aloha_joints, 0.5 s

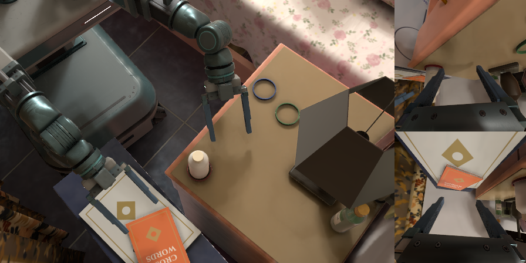R joints -7 3 28 0 -32 0, 678 -88 81, 84 11 -53, -13 99 0, 80. L joints 14 17 46 34 -57 -51, 653 207 43, 64 -32 -69, 45 90 0, 80. Torso joints 319. Camera 917 -79 1019, -30 21 -93, 64 77 -3
[0.248, 0.017, 0.046, 0.596, -0.993, -0.892, 1.00, -0.130, 0.003, 0.028, -0.003, -0.559, 0.007, 1.00, 0.319]

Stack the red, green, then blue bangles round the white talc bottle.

[0.379, 0.032, 0.060, 0.514, -0.922, -0.750, 1.00, -0.130, 0.003, 0.028, -0.004, -0.559, 0.008, 1.00, 0.319]
